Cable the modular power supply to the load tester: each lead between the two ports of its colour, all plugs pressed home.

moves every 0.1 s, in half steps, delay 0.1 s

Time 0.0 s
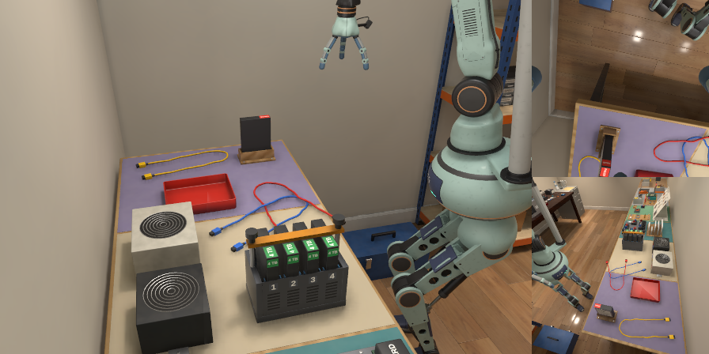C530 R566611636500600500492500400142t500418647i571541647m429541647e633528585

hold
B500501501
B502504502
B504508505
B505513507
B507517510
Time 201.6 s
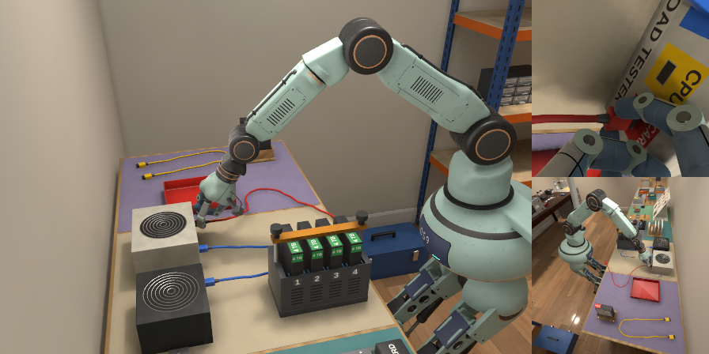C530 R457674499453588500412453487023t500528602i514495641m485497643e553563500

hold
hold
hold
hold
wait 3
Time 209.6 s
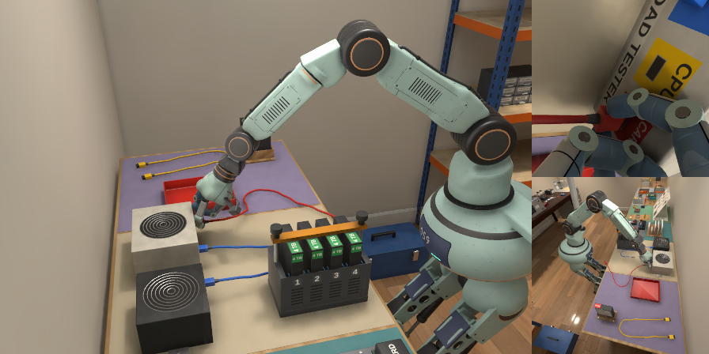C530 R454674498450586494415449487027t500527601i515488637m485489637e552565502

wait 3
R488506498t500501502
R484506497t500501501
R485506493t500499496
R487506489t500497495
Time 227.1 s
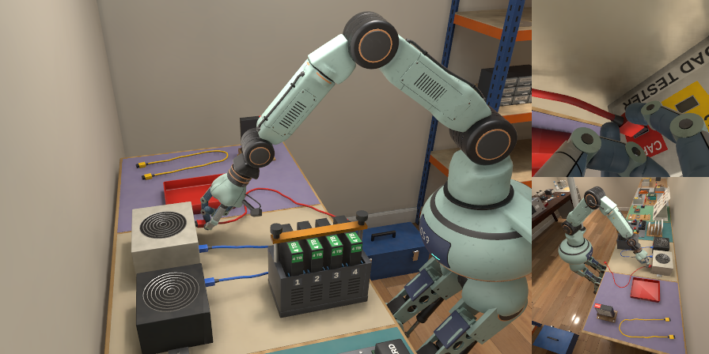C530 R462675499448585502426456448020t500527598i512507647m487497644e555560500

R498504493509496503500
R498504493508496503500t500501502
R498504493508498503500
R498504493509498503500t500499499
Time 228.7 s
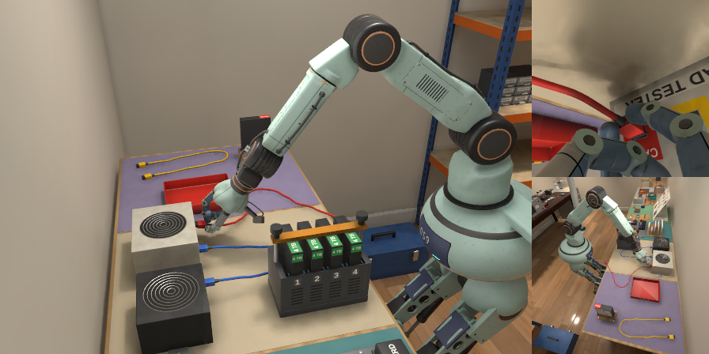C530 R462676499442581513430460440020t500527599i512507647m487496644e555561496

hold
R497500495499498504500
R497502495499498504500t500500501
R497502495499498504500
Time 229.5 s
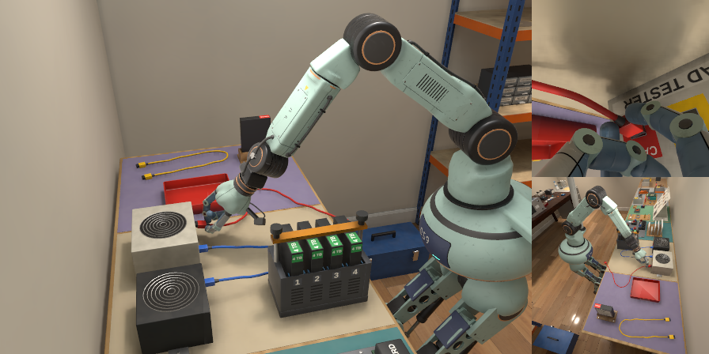C530 R462676499439578512433456441021t500528600i512507647m487496644e555560496

Rt500499498
R496500494499498502500t500499498
hold
R495498496501500503500
hold
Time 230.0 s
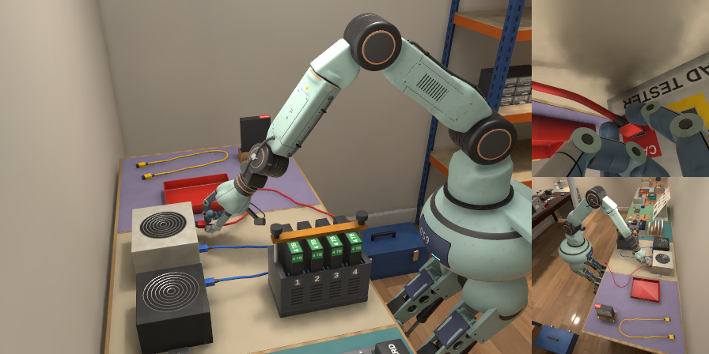C530 R461675499437577512433455441020t500527598i512507647m487496644e556560496

R496498494499498502500t500501501
Rt500501502
R495500496499498502500t500501502m501510503
hold
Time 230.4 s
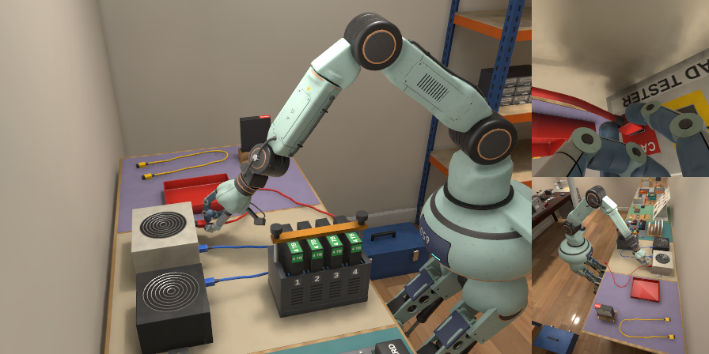C530 R461675499436576512434454441021t500528600i512507647m487495643e556560496

Rt500499498m501510503
Rt500499498
hold
hold
R497500497499496502500i499499500
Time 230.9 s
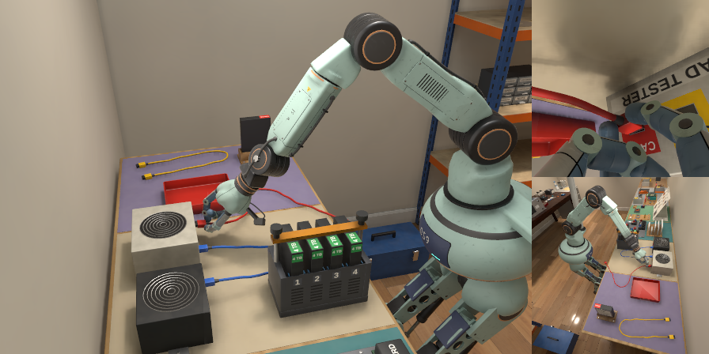C530 R461675499436576511434454441020t500527599i512507647m487495644e556560496

R497498497
R497498497500496500500t500500501
R497496497499496502500t500501502
R497496497499496502500i500501500
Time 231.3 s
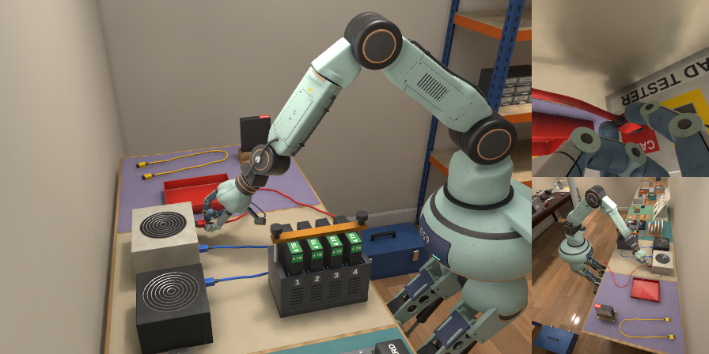C530 R461674499435576510436453440020t500527599i512506647m487495644e556560497

hold
Rt500499498i500501499
Rt500499498
Rt500499498
R495500496502498501500
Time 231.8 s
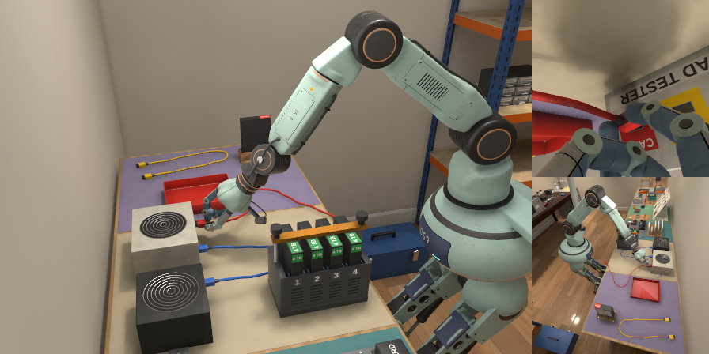C530 R461674499435575509436452439020t500527599i512507646m487495644e556559497

R495500496506496502500i500500501
R495500496510494501500t500500501
R497500497514494503500
R497502495514494503500t500501502i499499500
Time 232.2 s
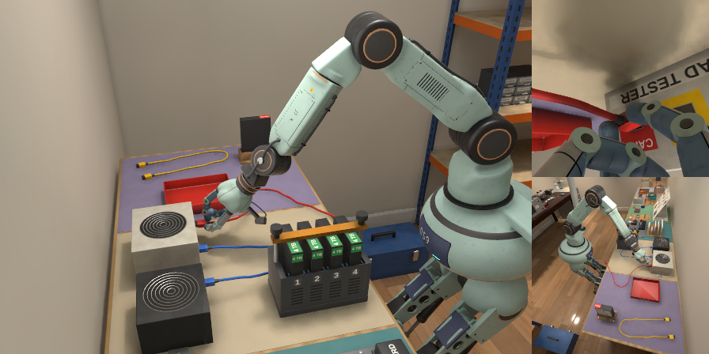C530 R461674499434574511438455435020t500527599i512507647m488495643e556560496

R497502495515494501500t500501502i498498499
R497502497515494501500
R497502497515494501500t500500498i496497498
R497502495513494500500t500499498
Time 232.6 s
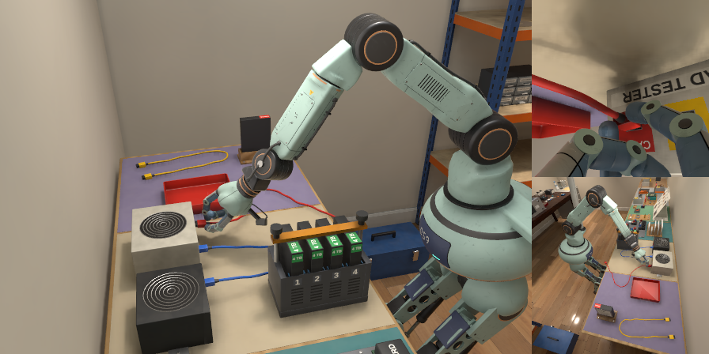C530 R461674499433572517441462429021t500528601i512507647m488495644e556560495

R497502495512494502500t500499498i496498498
R497504497514492503500
R497504497515492501500
R497502495513494500500
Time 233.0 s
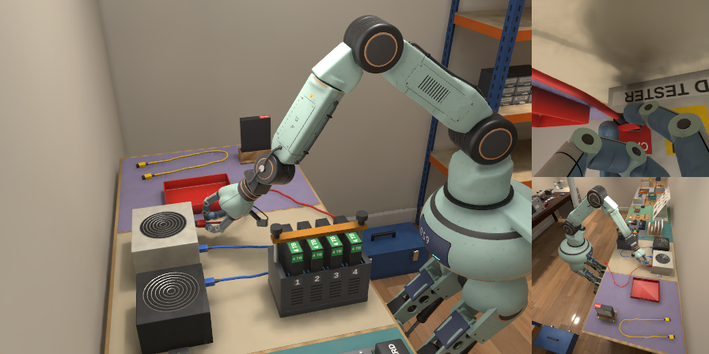C530 R461674499431570521444468423019t500527598i511506646m488495644e555561493

R497502495508496501500
R497502497
hold
hold
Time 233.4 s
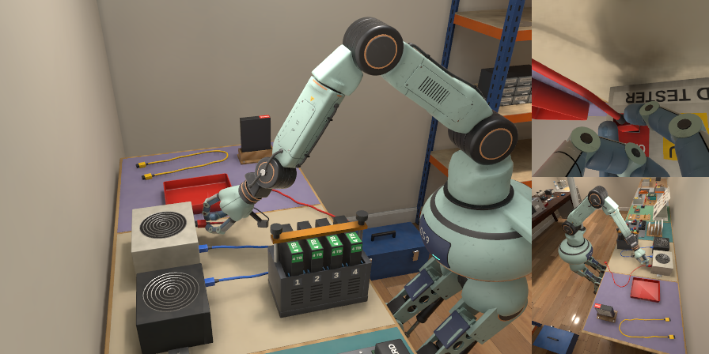C530 R461674499431569523446472421019t500527598i511506646m487494644e555562493

R496502499500500506500
R496502499499500510500
R497502497498500512500
R497500497498500512500
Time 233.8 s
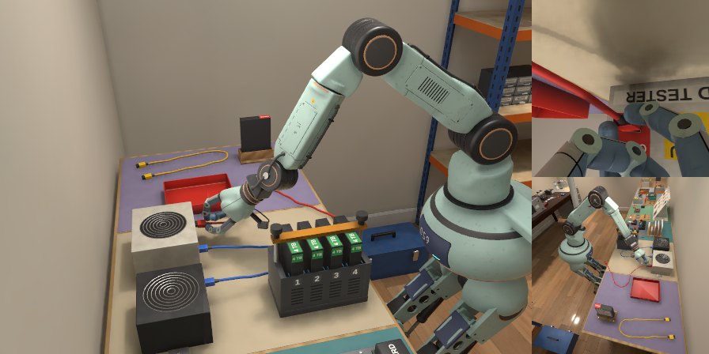C530 R461674499428565523447469421019t500527598i511506646m487495644e555562492

R497502497498498512500i501502500
R497502497497498514500t500500501i501503501
R497502497497500514500i500504501
R495502496496500511500t500501502i498504501
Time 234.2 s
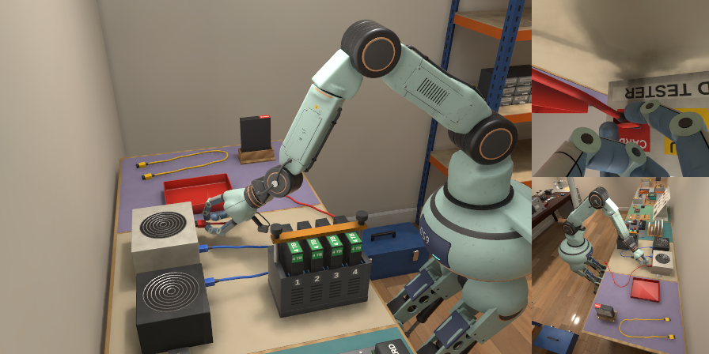C530 R461674499422559521450462422021t500527599i514506647m486498645e554563492

R497500497497498508500i495505500
Rt500501502i495502499
Ri499498499
R499502502t500499498i501496499
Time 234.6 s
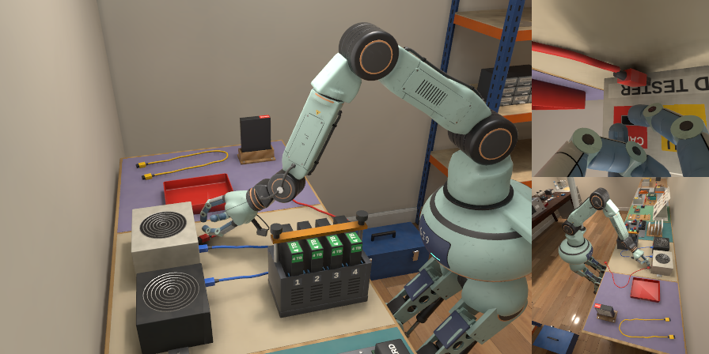C530 R461674498419555520453459422021t500528601i510511647m488505647e553564492

Rt500499498
R500500500t500499498
R500498500501502498500
R503496499501506490500
